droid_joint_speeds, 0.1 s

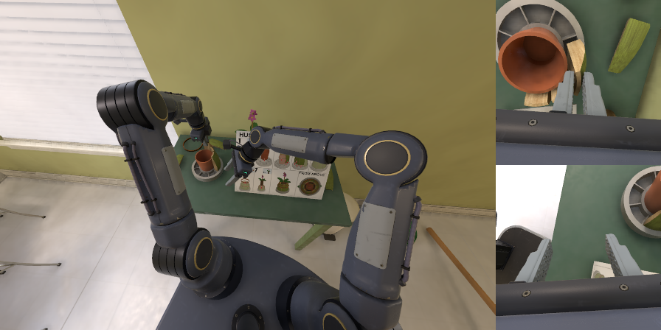R joints -27 56 26 83 -3 49 -72, 355 228 189, -29 49 -82, 87 50 0, 63. L joints 10 30 -18 85 -9 49 79, 514 425 157, 15 2 -99, 97 17 16, 10. Torso joints 530. Base. Camera 43 28 736, 57 21 -80, 35 -94 0

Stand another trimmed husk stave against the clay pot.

[0.00, 0.00, 0.00, 0.00, 0.00, 0.00, 0.00, 0.43, 0.03, 0.01, 0.00, 0.06, 0.00, -0.08, -0.02, 1.00, 0.000, 0.000, 0.000, 0.00]
